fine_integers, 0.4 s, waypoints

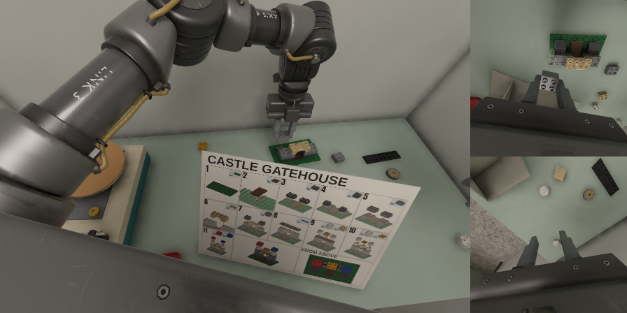R 422 -422 215, 0 0 -100, 98 -17 0, 43. L 552 -26 149, -14 -3 -99, 25 -97 0, 30. Base. Camera 120 16 626, 56 13 -82, 23 -97 0
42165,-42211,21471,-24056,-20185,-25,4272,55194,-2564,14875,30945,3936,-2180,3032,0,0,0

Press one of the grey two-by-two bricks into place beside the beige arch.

42169,-42205,21477,-24058,-20187,-22,4272,55693,-3493,13476,28011,12824,-1986,0,-1,0,-1
